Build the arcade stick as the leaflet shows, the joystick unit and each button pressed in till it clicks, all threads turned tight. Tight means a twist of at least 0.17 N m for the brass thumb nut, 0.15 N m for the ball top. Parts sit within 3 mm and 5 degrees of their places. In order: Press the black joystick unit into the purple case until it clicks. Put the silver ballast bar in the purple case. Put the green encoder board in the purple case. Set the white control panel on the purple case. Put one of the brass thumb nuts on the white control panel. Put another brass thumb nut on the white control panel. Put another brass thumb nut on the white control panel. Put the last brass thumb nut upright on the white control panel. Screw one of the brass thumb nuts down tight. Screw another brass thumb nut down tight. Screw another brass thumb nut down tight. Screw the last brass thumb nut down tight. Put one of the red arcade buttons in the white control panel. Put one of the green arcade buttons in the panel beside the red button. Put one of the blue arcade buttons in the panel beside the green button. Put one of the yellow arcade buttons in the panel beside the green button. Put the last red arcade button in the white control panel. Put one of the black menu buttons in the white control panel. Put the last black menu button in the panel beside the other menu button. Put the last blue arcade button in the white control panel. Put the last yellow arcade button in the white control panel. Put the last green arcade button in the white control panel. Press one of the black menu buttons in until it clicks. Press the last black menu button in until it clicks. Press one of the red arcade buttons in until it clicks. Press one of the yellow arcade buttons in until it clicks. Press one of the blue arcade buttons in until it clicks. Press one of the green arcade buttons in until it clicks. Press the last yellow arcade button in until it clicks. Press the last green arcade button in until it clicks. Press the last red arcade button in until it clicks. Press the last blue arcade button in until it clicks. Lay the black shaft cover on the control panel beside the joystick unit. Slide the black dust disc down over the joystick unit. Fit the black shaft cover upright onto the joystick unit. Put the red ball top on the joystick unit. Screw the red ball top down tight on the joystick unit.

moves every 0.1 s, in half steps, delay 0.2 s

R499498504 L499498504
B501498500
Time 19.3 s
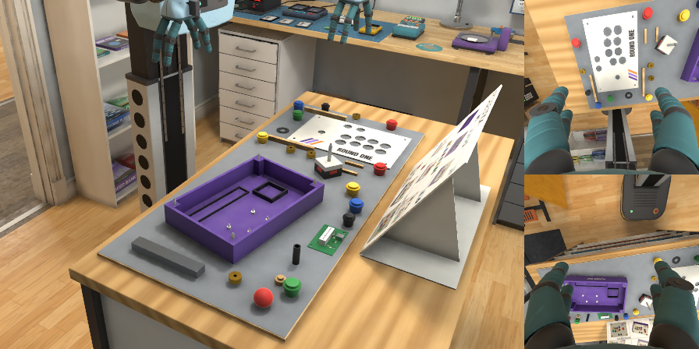C531 R455595545500600500562500579112t519434631i519566631m481566631r481434631e379544552 L559593588500600500438500422112t519566631i519434631m481434631r481566631e543549663

B503492500
L499500502 B505484500
B508476499
B511468499
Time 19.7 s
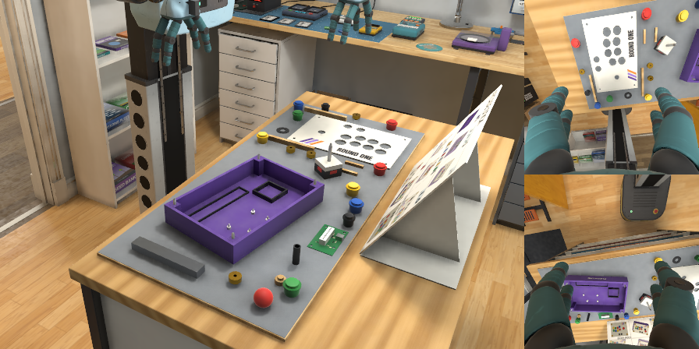C531 R455594542500600500562500579112t519434631i519566631m481566631r481434631e378543548 L558592586500600500438500422112t519566631i519434631m481434631r481566631e542549659

B514461499
R495502496 B516456499
B517451499
B518447499
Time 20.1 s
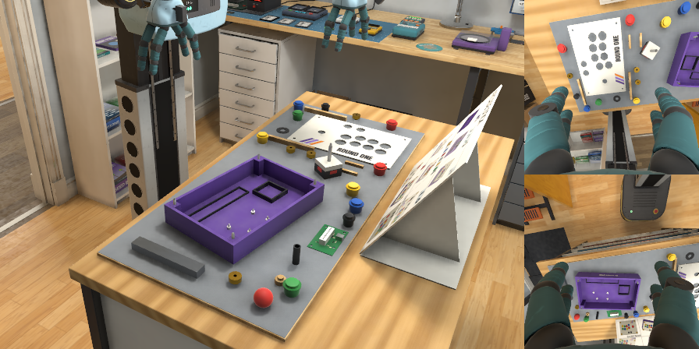C531 R448594525500600500562500578112t519434631i519566631m481566631r481434631e372543532 L552593568500600500437500422112t519566631i519434631m481434631r481566631e536549642

B519444499
B520441499
B521440499
B521441499
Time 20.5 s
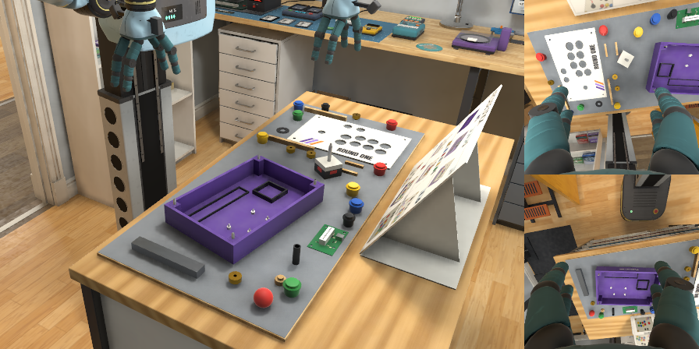C531 R439594500500600500562500578112t519434631i519566631m481566631r481434631e363544508 L543592543500600500437500422112t519566631i519434631m481434631r481566631e528549618

B520442499
B519444499
B518448499
B517453499
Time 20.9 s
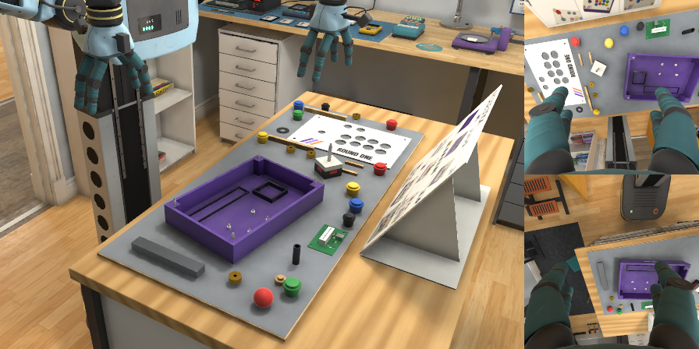C531 R430595474500600500563500578112t519434631i519566631m481566631r481434631e353544482 L533593516500600500437501422112t519566631i519434631m481434631r481566631e519549592

B515458499
B512464499
B510471499
B508478500
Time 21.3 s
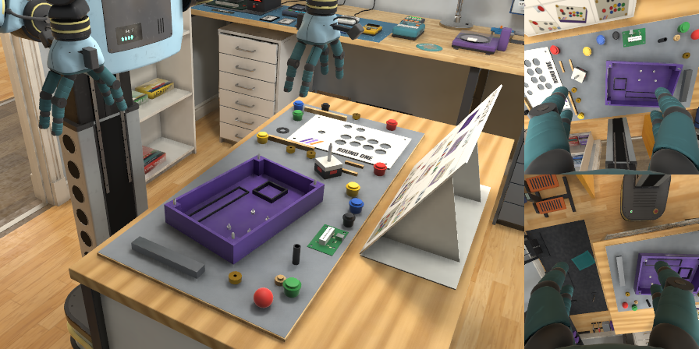C531 R422595455500600500563500578112t519434631i519566631m481566631r481434631e346543463 L526593497500600501437501423112t519566631i519434631m481434631r481566631e512549573

B505486500
hold
hold
hold
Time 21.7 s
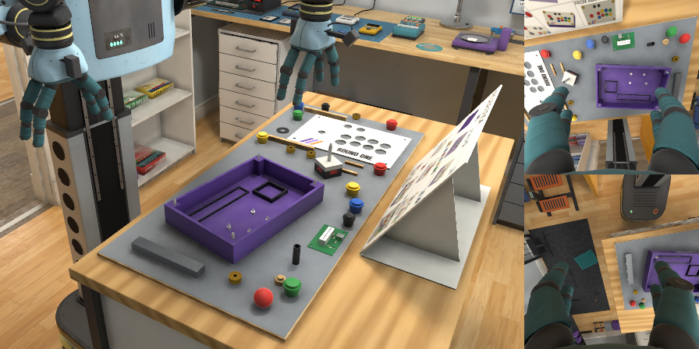C531 R420595448500600501563500578112t519434631i519566631m481566631r481434631e344543457 L524593490500600501437501423112t519566631i519434631m481434631r481566631e510549566

hold
hold
hold
hold
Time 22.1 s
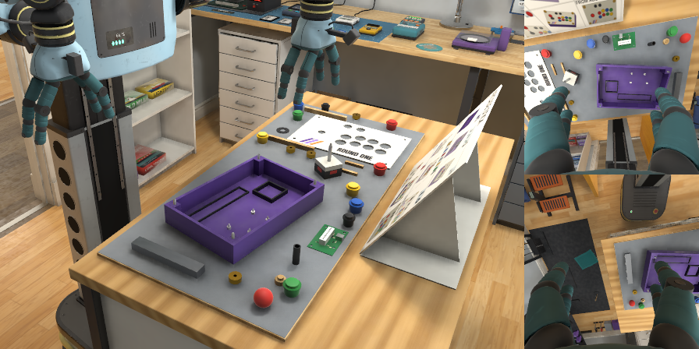C531 R420594449500600500563500578112t519434631i519566631m481566631r481434631e344544457 L524592491500600500437500423112t519566631i519434631m481434631r481566631e510549566

hold
hold
R499502504 L499502504
R499512502e503512500 L497512503e498516496
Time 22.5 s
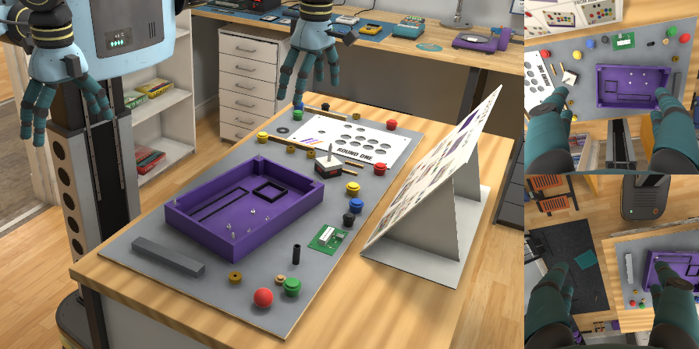C531 R420595449500600500563500578112t519434631i519566631m481566631r481434631e344544457 L524592491500600500437500423112t519566631i519434631m481434631r481566631e510549566

R499528502e503528500 L499530502e498532496
R499546502e503542500 L500546503e500546497
R499558504e501550498 L500558503e501554498
R499556504e501550498 L499556504e501554498
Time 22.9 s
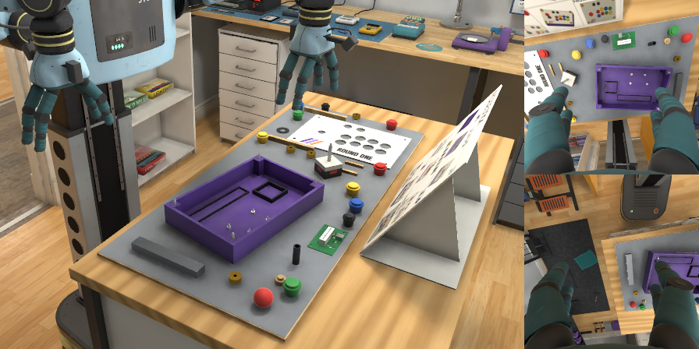C531 R420599449500600500563500578112t519434631i519566631m481566631r481434631e344548457 L524597491500600500437500423112t519566631i519434631m481434631r481566631e510553566

R499552504e501550498 L499554504e500552497
R499546504e503548500 L499548504e498550496
R499550504e503548500 L499548504e498552496
R499550502e503548500 L499548504e498552496
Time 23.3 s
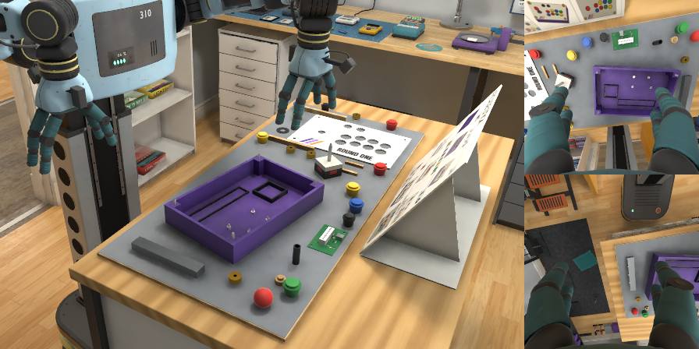C531 R420610449500600500563500578112t519434631i519566631m481566631r481434631e344558457 L524608491500600500437500423112t519566631i519434631m481434631r481566631e510563566

R499550502e503548500 L500550503e498552496
R499540502e503546500 L500542503e498548496
R499528504e503536503 L499528504e495540496
R499512504 L499512504
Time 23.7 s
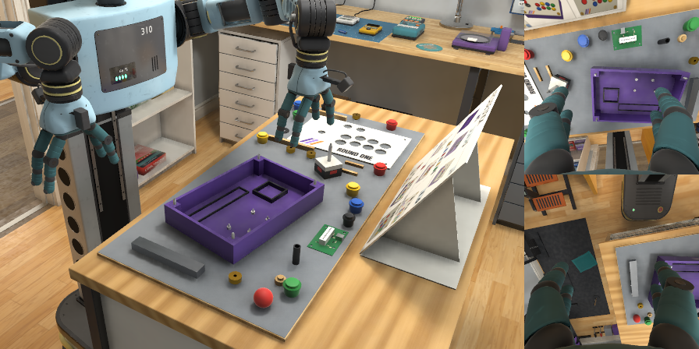C531 R420619449500600500563500578112t519434631i519566631m481566631r481434631e344567457 L524616491500600500437500423112t519566631i519434631m481434631r481566631e510572566

hold
hold
hold
hold
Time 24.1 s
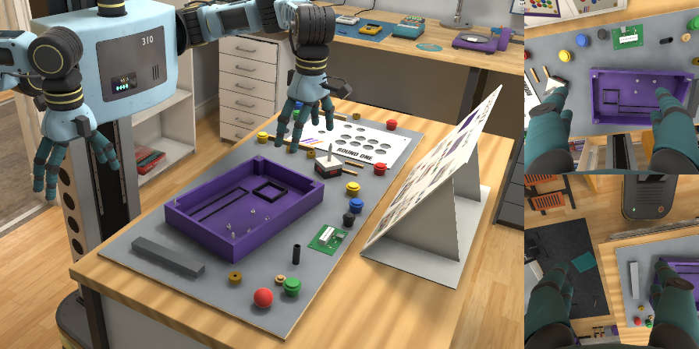C531 R420620449500600500563500578112t519434631i519566631m481566631r481434631e344569457 L524618491500600500437500423112t519566631i519434631m481434631r481566631e509574566

E501500
E517500
E545499
E576498
E596498
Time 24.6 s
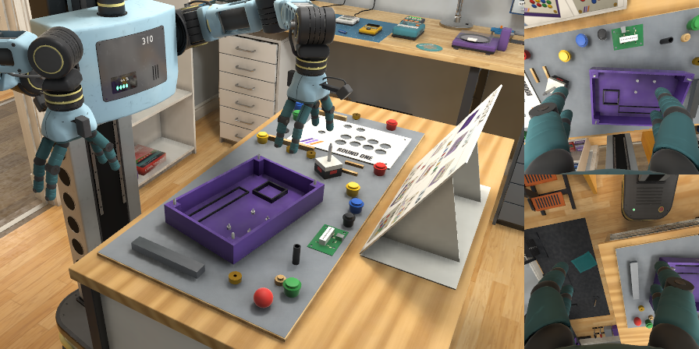C531 R420620449500600500563500578112t519434631i519566631m481566631r481434631e344569457 L524618491500600500437500423112t519566631i519434631m481434631r481566631e509575566

E596498
E574499
hold
hold
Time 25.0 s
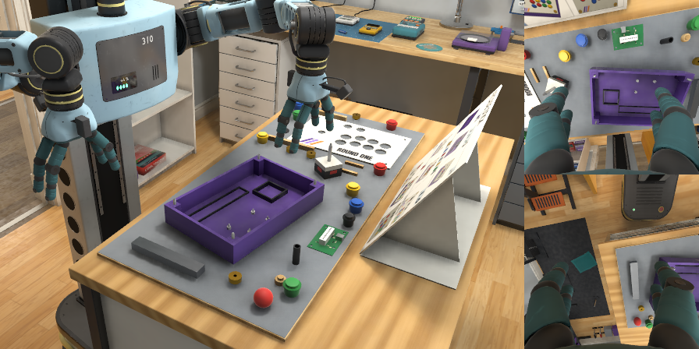C531 R420620449500600500563500578112t519434631i519566631m481566631r481434631e344569457 L524618491500600500437500423112t519566631i519434631m481434631r481566631e510575566

hold
hold
hold
hold
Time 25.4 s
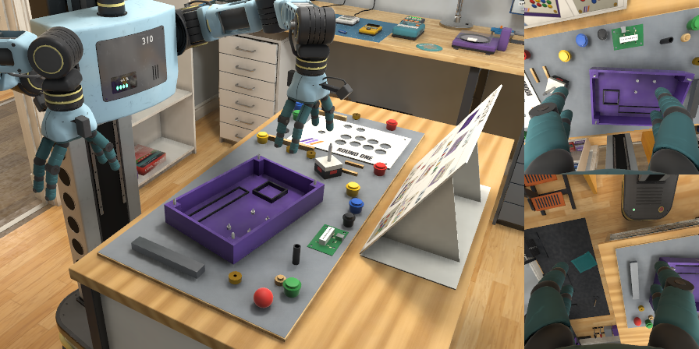C531 R420620449500600500563500578112t519434631i519566631m481566631r481434631e344569457 L524618491500600500437500423112t519566631i519434631m481434631r481566631e509575566

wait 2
R497498499501502497500
R495498493502506495500
R492500484505510492500e487522498
R490502478507514489500
R491504474510516488500
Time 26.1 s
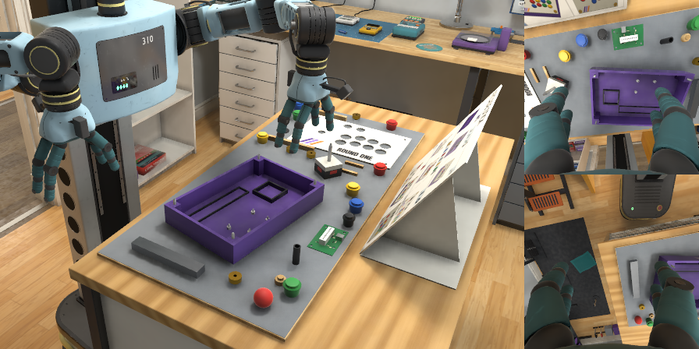C531 R420620447503600502565497576112t519434631i519566631m481566631r481434631e342572457 L524618491500600500437500423112t519566631i519434631m481434631r481566631e510574566

R497508474514516484500
R504514475517514483500e491568488
R516520479519510482500e505580479
R529524487520504484500
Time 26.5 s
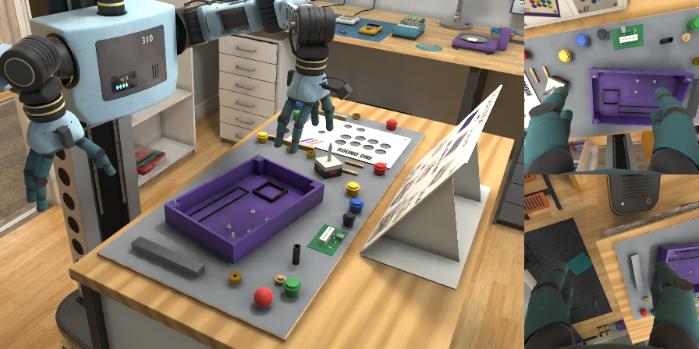C531 R419622442513599510571484568112t519434631i519566631m481566631r481434631e339582456 L524618491500600500437500423112t519566631i519434631m481434631r481566631e510574566

R547526496519498487500e541582466 Le499502496
R563524505516492490500e560572459
R580514516509484495500e580554456
R589508523504480499500e597536457
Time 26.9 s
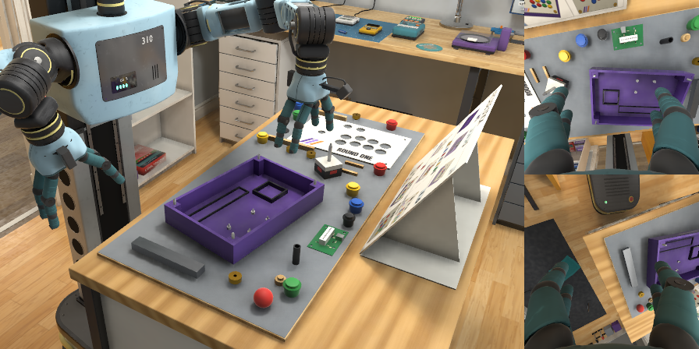C531 R427626440522595522569469565112t519434631i519566631m481566631r481434631e345596450 L524618491500600500437500423112t519566631i519434631m481434631r481566631e510575566

R590498527497478503500e601514462
R586490526490476508500e603492467
R579482525483478511500e597468474
R569478520475480513500e589454483 Le497502497
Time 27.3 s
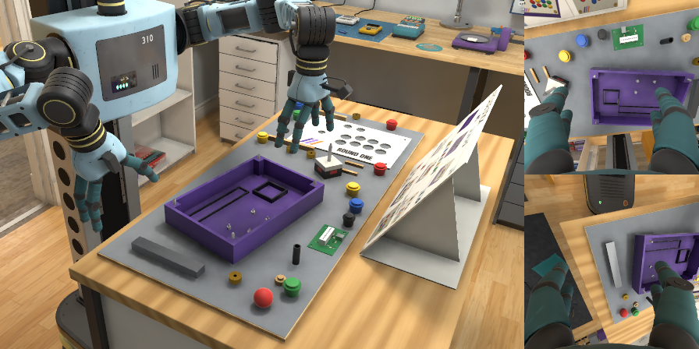C531 R443627444516595526560470574112t519434631i519566631m481566631r481434631e363600443 L524618491500600500437500423112t519566631i519434631m481434631r481566631e510574566

R557474516473484514500e578448491
R544472510472486512500e567446497
R534472505474490511500e554448502
R524476502478494510500e542458504
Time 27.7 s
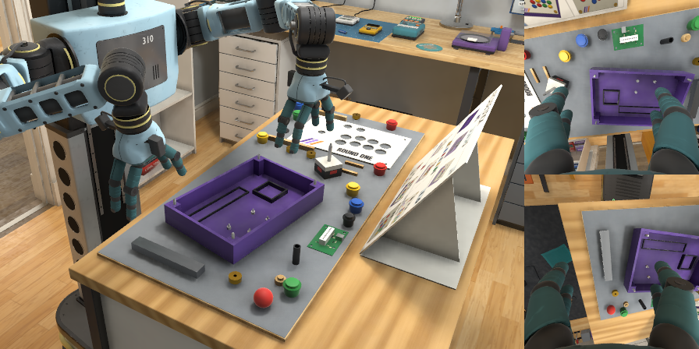C531 R454623446505599512553487584112t519434631i519566631m481566631r481434631e378591441 L524618491500600500437500423112t519566631i519434631m481434631r481566631e510574566

R515480501483496506500e529468504
R509488501489498504500e518478504
R503494501e507492502
hold
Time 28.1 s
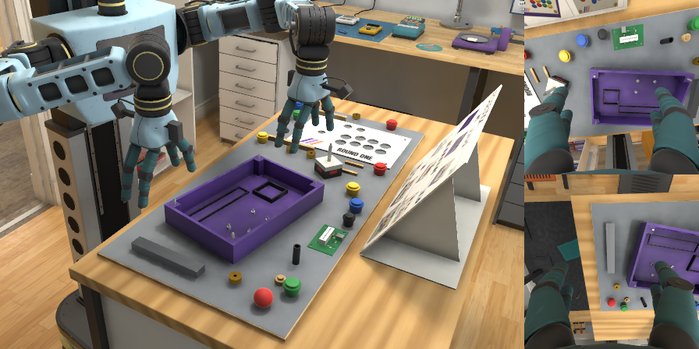C531 R457619446500600501551499586112t519434631i519566631m481566631r481434631e383585442 L524618491500600500437500423112t519566631i519434631m481434631r481566631e510574566

hold
R499498503
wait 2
R499496504
R498496505
hold
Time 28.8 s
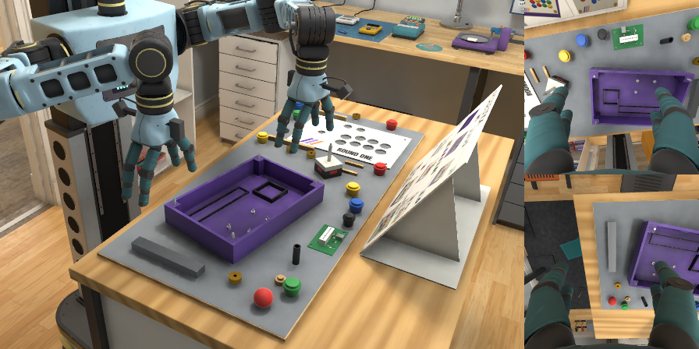C531 R457619446500600500551500586112t519434631i519566631m481566631r481434631e384584442 L524618491500600500437500423112t519566631i519434631m481434631r481566631e510574566

hold
hold
R501504504t500508500i500492500m500492500r500508500 L507506519500492500500t500492500i500508500m500508500r500492500
R501510504t500512500i500488500m500488500r500512500 L516514539500482500500t500488500i500512500m500512500r500488500
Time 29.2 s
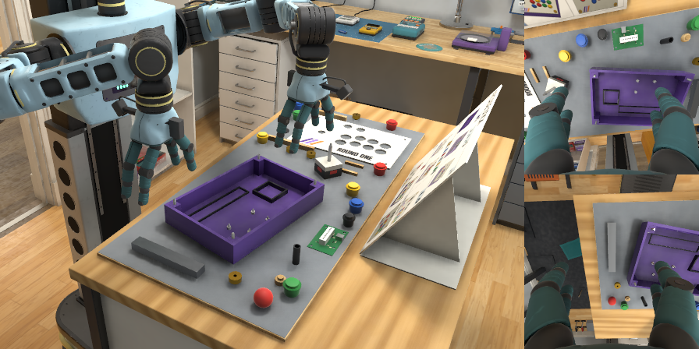C531 R457619446500600500551500586112t519434631i519566631m481566631r481434631e383584442 L524618491500600500437500423112t519566631i519434631m481434631r481566631e510574566

R499516504t500511500 L529524564500464500500t500488500i500512500m500512500r500488500
R499520504t500511499i500489499m500489499r500511499 L540530581500446500500t500489500i500511500m500511500r500489500
R499524503t500511500i500489500m500489500r500511500 L547536596500428500500t500489500i500511500m500511500r500489500
R499530503t500511500i500489500m500489500r500511500 L550540603501416502500t500489500i500511500m500511500r500489500
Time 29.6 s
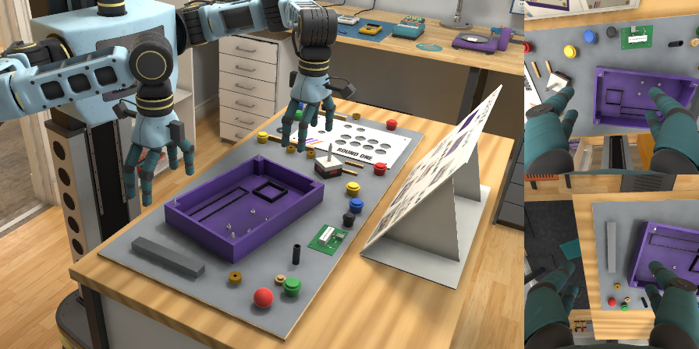C531 R457621446500600500551500586093t519446631i519555631m481555631r481445631e383585441 L527621498501600500449500414093t519554631i519445631m481445631r481555631e515575576

R499534503t500512500i500488500m500488500r500512500 L551544605501410502500t500500499i500501500m500501500r500499500
R499538503t500512500i500489500m500489500r500511500 L550548603501408502500t500491500i500515500m500515500r500485500
R499542503t500512500i500489500m500489500r500511500 L548550598500418500500t500497500i500504500m500504500r500496500
R499546503t500511500i500488500m500488500r500512500 L543550589500432500500
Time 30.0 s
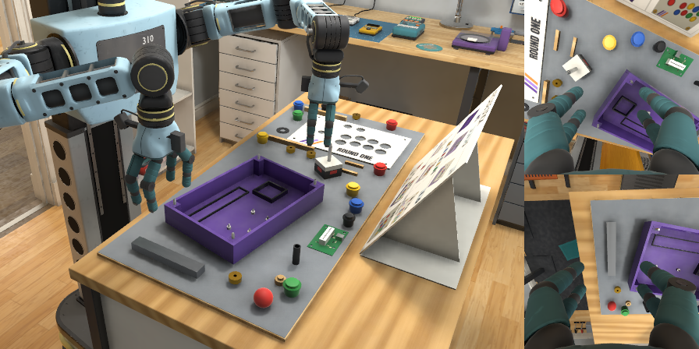C531 R457627446500600500551500586067t519459631i519543631m481543631r481457631e382588441 L537629516500600500498500400076t519546631i519454631m481454631r481546631e521578594

R499548503t500505500i500490500m500490500r500510500 L531546569500452500500t500492500i500511499m500511499r500489499
R498548501t500504500i500495500m500495500r500505500 L522540549503468501500t500501500i500499500m500499500r500501500
R498548501t500504499i500495499m500495499r500505499 L511526526t500501500
R498548501t500512497i500484496m500484496r500516496 Li500495500m500495500r500505500e500500500
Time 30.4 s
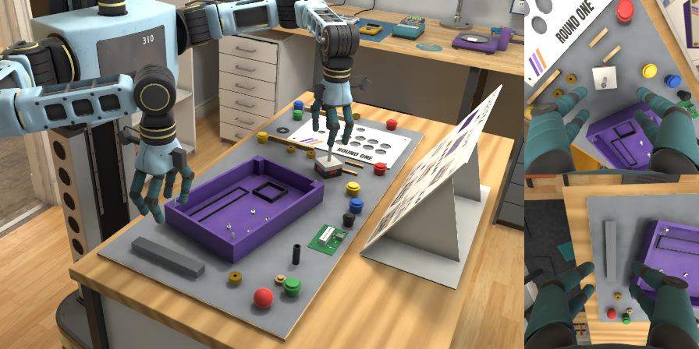C531 R457635446499600500551500586044t519470631i519531631m481531631r481469631e382591441 L544638531500600499538499407059t519538631i519463631m481463631r481537631e522582606

R498546501t500501500i500498500m500498500r500502500 L499502503
R496542501t500497501
R498538501499500498500
R499534503
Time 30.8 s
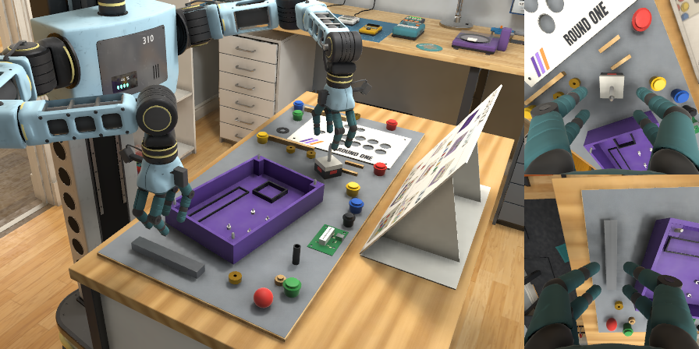C531 R457644446499600500551500586029t519477630i519522630m481522630r481478630e381594441 L545640533500600500542500409065t519541631i519460632m481460632r481540631e522582606

R498530501i500502500m500502500r500498500
R498526501
R498520501
R498514501
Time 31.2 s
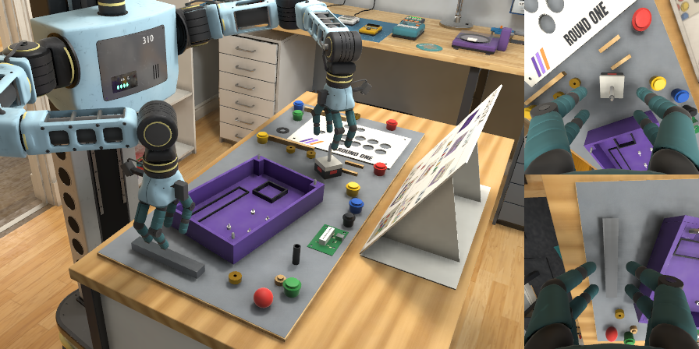C531 R457650446500600500551500586039t519472631i519527631m481527631r481473631e381596441 L545640533500600500542500409065t519541631i519459631m481459631r481541631e522582606

R499508503
R499504503
hold
hold
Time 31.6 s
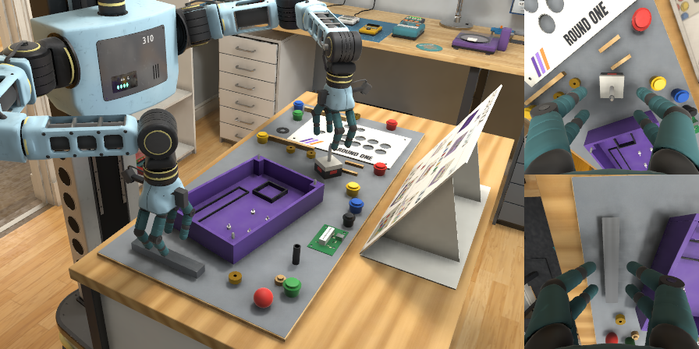C531 R457653446500600500551500586040t519472631i519528631m481528631r481472631e381596441 L545640533500600500542500409065t519541631i519459631m481459631r481541631e522582606

hold
R498498501
hold
R497498499 L497498503
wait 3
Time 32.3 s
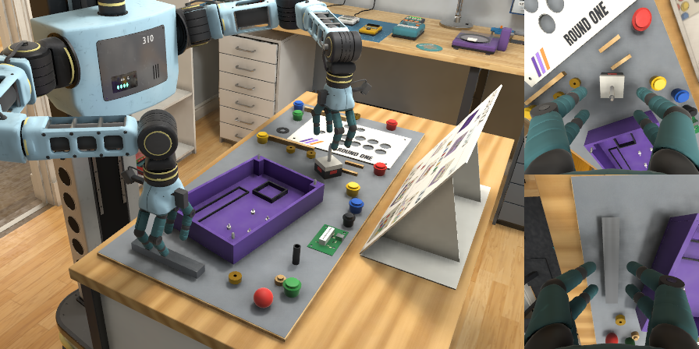C531 R457653446500600500551500586040t519472631i519528631m481528631r481472631e381596441 L545640533500600500542500409065t519541631i519459631m481459631r481541631e522582606

L498520501
L498540501497500499500
L498556501
L498558501
L498560501
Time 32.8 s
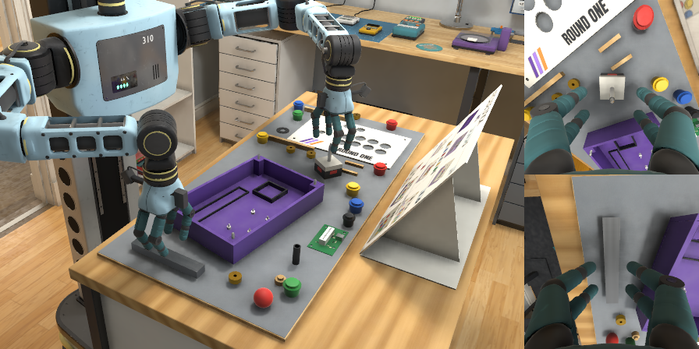C531 R457653446500600500551500586040t519472631i519528631m481528631r481472631e381596441 L545645533500600500542500409065t519541631i519459631m481459631r481541631e522584606

L498556501
L498544501
L497530503t500494500i500505500m500505500r500495500
L499514503t500488500i500511500m500511500r500489500
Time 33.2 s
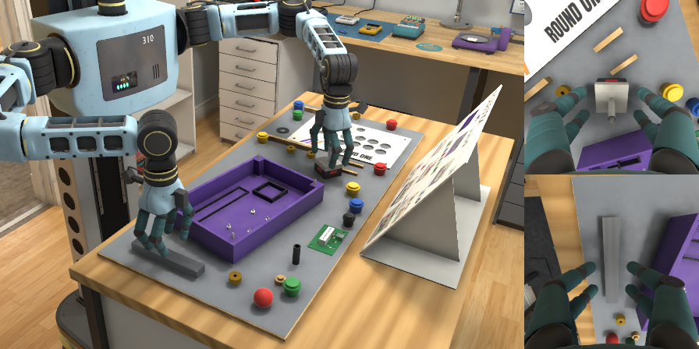C531 R457653446500600500551500586040t519472631i519528631m481528631r481472631e381596441 L545655533500600500541500409065t519541631i519459631m481459631r481541631e523588606

L499506503i500511500m500511500r500489500
Lt500499500i500502500m500502500r500498500
Lt500492498i500514497m500514497r500486497
Lt500479493i500533489m500532489r500468489
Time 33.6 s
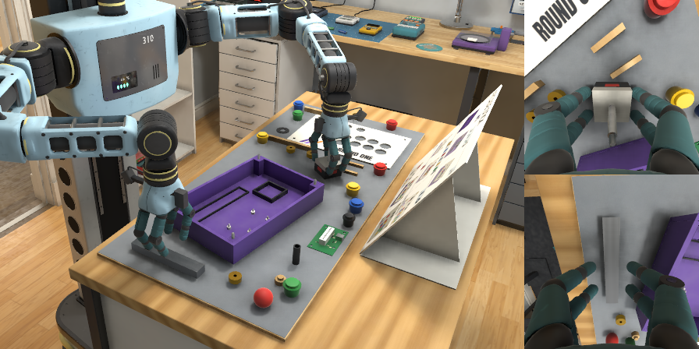C531 R457653446500600500551500586040t519472631i519528631m481528631r481472631e381596441 L545658533500600499541499409048t519531631i519467632m481468632r481532632e523589606

Lt500466486i500548475m500548475r500452475
Lt500467486i500548474m500548474r500452474
L498496501
L496482499500498500500t500469487r500454475
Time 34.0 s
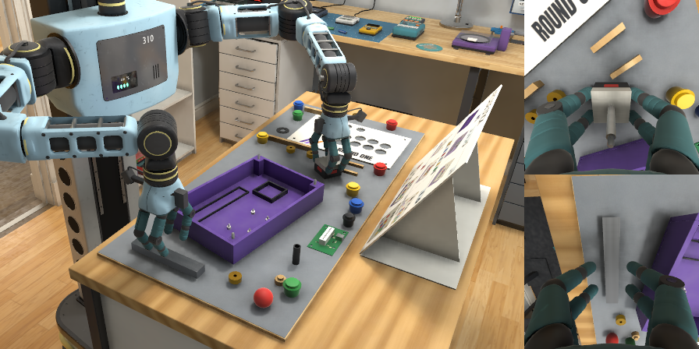C531 R457653446500600500551500586040t519472631i519528631m481528631r481472631e381596441 L545658533500600499541499409043t519529630i519470631m481470631r481529631e523589606

L490464497
L475444484500492500500e498474488
L455434469500488500500e497470480
L434434453500482500500e496466465
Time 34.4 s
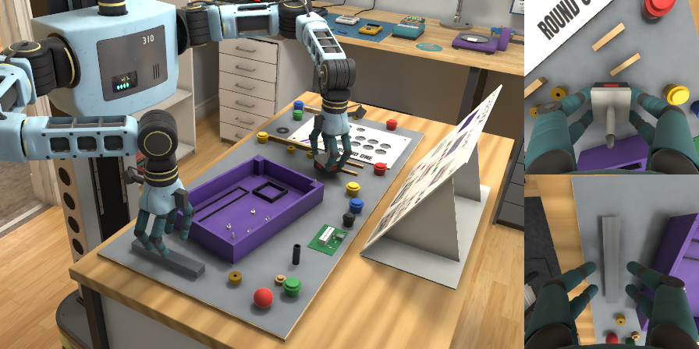C531 R457653446500600500551500586040t519472631i519528631m481528631r481472631e381596441 L543653532500600499543499410043t519529630i519470631m481470631r481529631e523587605

L422440443500476500500
L416450437501470502500
L411460434501468502500
L407474431501468502500
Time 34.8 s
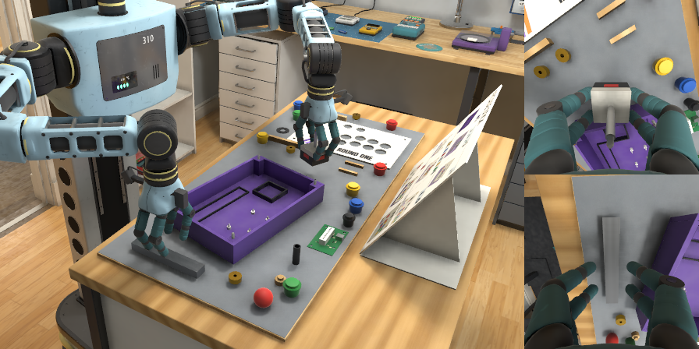C531 R457653446500600500551500586040t519472631i519528631m481528631r481472631e381596441 L531643522501600499556499417043t519529630i519470631m481470631r481529631e522581599

L405486432500468500500
L414510437500472500500
L426530448498478501500
L452544466498486501500
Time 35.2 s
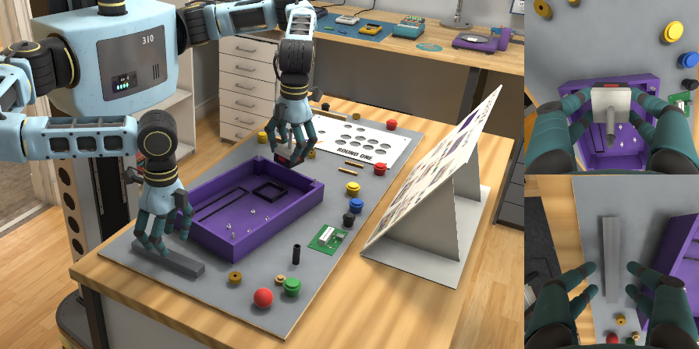C531 R457653446500600500551500586040t519472631i519528631m481528631r481472631e381596441 L514640509501600500571500430043t519529630i519470631m481470631r481529631e519579586

L472544482498492501500
L490530495
L496514501
hold
